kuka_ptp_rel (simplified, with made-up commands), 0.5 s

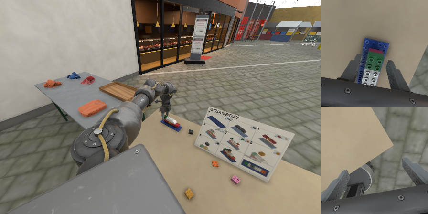R joints 106 52 -121 106 -71 5 142, 487 -399 163, 0 0 -100, 0 -100 0, 110. L joints 85 49 -125 38 -62 27 -165, 533 653 68, 0 0 -100, 95 31 0, 52. Torso joints 752. Base. Head 56 36. Camera 98 72 694, 45 67 -59, 83 -55 0

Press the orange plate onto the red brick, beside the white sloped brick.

R: PTP_REL {A1 -0.06, A2 -0.08, A3 -0.02, A4 -0.23, A5 0.04, A6 0.08, A7 -0.14}
L: PTP_REL {A1 7.65, A2 7.01, A3 6.05, A4 28.55, A5 -4.58, A6 -15.25, A7 6.55}
